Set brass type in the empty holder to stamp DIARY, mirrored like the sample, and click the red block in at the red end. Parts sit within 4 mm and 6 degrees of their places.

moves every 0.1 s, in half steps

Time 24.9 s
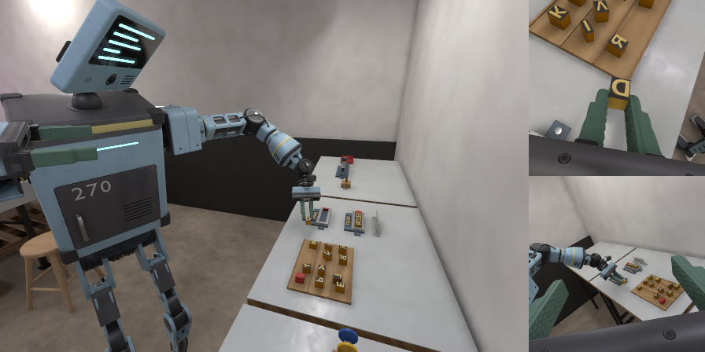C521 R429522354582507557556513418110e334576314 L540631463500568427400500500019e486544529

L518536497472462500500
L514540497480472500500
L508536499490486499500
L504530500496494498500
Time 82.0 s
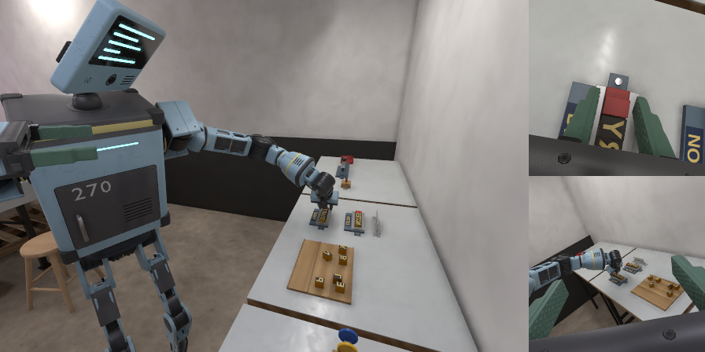C521 R429522354582507557556513418110e334576314 L566639503521578558594500466036e494568510

L500482500
L498464494500500500534
L492446479
L485432463
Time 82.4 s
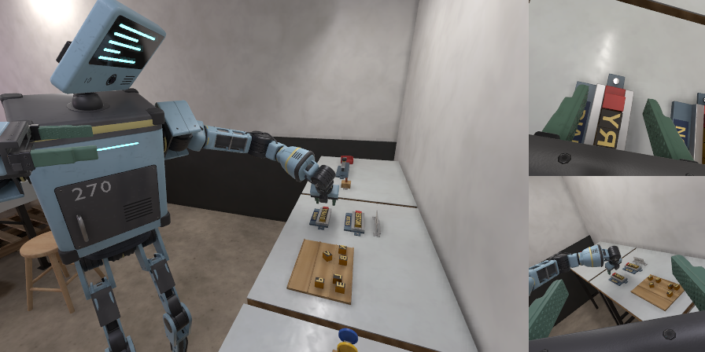C521 R429522354582507557556513418110e334576314 L565630500521579558594500466066e494565512

L480424449
L480426447
L482438451
L487456461
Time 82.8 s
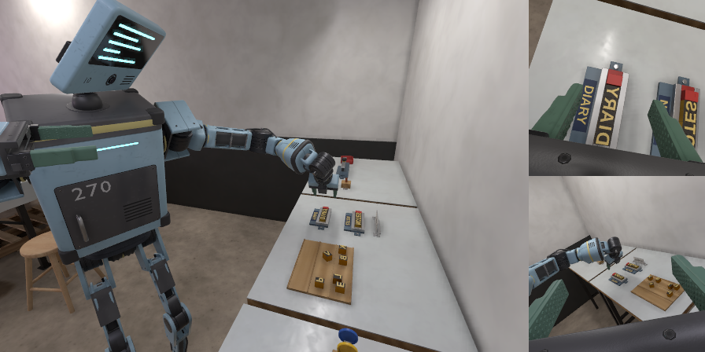C521 R429522354582507557556513418110e334576314 L561615489521579558594500466070e495561511

L492474475
L495486488
L498496496
hold
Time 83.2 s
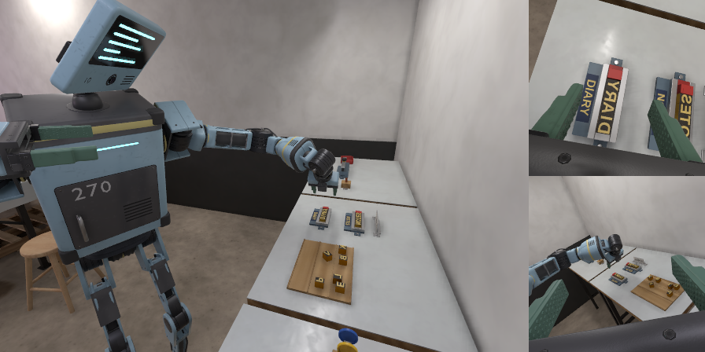C521 R429522354582507557556513418110e334576314 L560612487521579558594500466070e496561510

hold
hold
L500500500
hold
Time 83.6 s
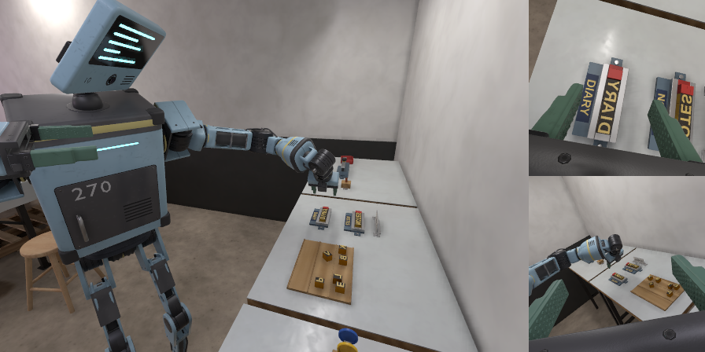C521 R429522354582507557556513418110e334576314 L560613487521579558594500466070e496561510

hold
hold
hold
hold
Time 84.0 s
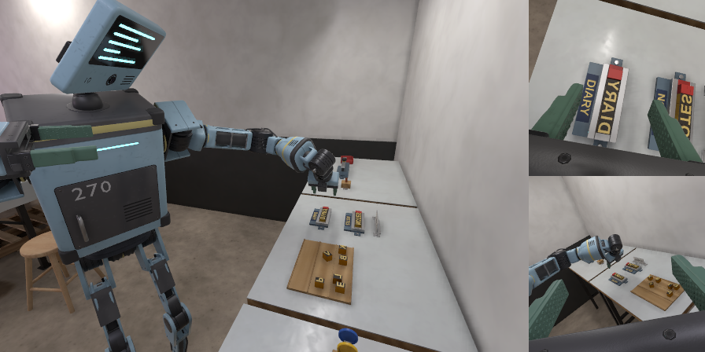C521 R429522354582507557556513418110e334576314 L560613487521579558594500466070e496561510

done
